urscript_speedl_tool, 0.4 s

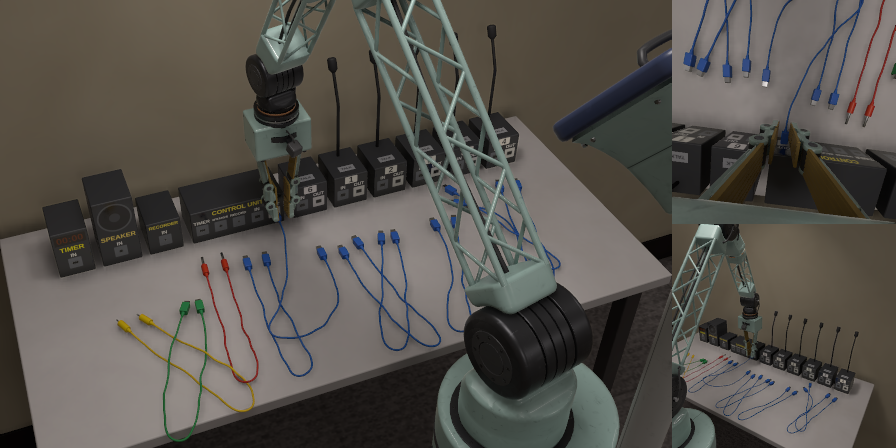R -114 1242 1493, 0 100 0, -93 0 -37, 21. Base. Camera 1317, 0 65 76, 100 0 0

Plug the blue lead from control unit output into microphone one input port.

speedl(in_tool([0.145, -0.093, -0.008, 0.00, -0.01, 0.02]), a=5)
rq_move(225)
set_base([0.000, 0.000, 0.000])
